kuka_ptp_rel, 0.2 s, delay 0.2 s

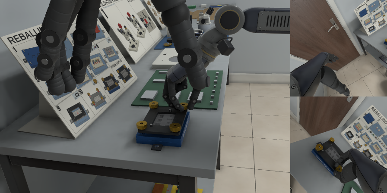R joints -7 -12 2 107 8 -58 -12, 402 -148 49, 0 1 -100, 97 26 0, 13, tips 14 30 124, 22 53 123, 4 64 126, -10 41 56, -22 40 51. L joints -37 75 81 135 -47 -107 -85, 362 291 302, 0 0 -100, -100 0 0, 96, tips 15 12 123, 21 -106 124, 4 -106 125, -13 -107 122, -28 -104 102. Torso joints 641. Base. Camera 272 521 390, 30 -86 -41, -95 -29 -9

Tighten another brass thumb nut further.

R: PTP_REL {A1 -0.01, A2 0.01, A3 -0.04, A4 0.00, A5 -0.06, A6 -0.01, A7 0.06}
R: GRIP(31.2)
R: SET_thumb({thumb_x 1.5, thumb_y -3.5, thumb_z 0.7})
R: SET_index({index_x 2.3, index_y 12.4, index_z 1.6})
R: SET_middle({middle_x 0.7, middle_y 6.1, middle_z -0.3})
R: SET_ring({ring_x 0.3, ring_y -1.4, ring_z 5.7})
R: SET_little({little_x 0.0, little_y -1.2, little_z 2.7})
L: PTP_REL {A1 0.09, A2 0.00, A3 0.03, A4 -0.03, A5 0.03, A6 -0.03, A7 -0.05}
